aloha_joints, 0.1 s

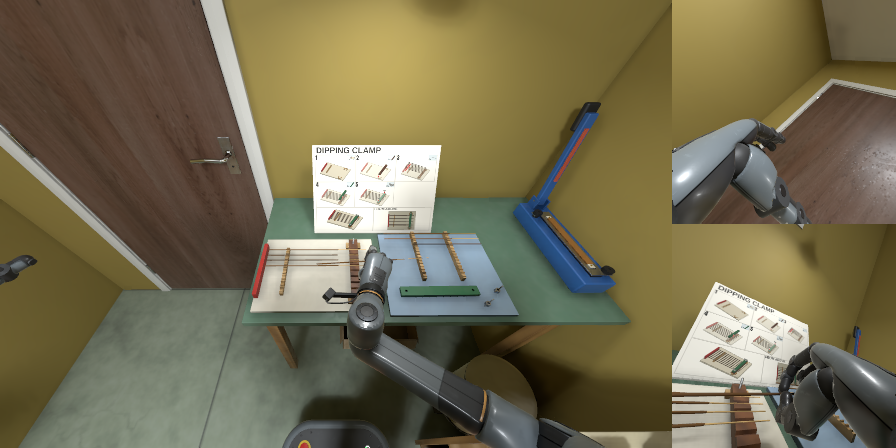R joints 5 27 -55 104 -58 -72 113, 542 -91 83, 66 2 -75, 66 -48 57, 0, tips 17 40 107, 24 52 109, 6 44 66, -13 41 60. L joints -63 18 43 139 -104 -12 -121, 340 483 393, 99 -10 10, -8 -97 -24, 96, tips 17 13 122, 29 -106 123, 6 -107 125, -18 -107 121. Torso joints 712. Base. Head 0 46. Camera 156 0 649, 69 0 -73, 0 -100 0
[-1.108, 0.311, 0.746, 2.433, -1.811, -0.214, -2.112, 1.00, 0.017, 0.013, 0.122, 0.029, -0.106, 0.123, 0.006, -0.107, 0.125, -0.018, -0.107, 0.121, 0.095, 0.479, -0.966, 1.810, -1.010, -1.265, 1.970, 0.00, 0.017, 0.040, 0.107, 0.024, 0.052, 0.109, 0.006, 0.044, 0.066, -0.013, 0.041, 0.060, 0.712, 0.000, 0.000, 0.000, 0.001, 0.798]

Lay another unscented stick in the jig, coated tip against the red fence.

[-1.109, 0.312, 0.748, 2.433, -1.817, -0.215, -2.105, 1.00, 0.017, 0.013, 0.122, 0.029, -0.106, 0.124, 0.006, -0.107, 0.125, -0.018, -0.107, 0.121, 0.120, 0.376, -1.052, 1.725, -1.135, -1.330, 2.030, 0.00, 0.018, 0.041, 0.107, 0.024, 0.050, 0.108, 0.006, 0.044, 0.067, -0.013, 0.041, 0.061, 0.712, 0.000, 0.000, 0.000, 0.001, 0.798]
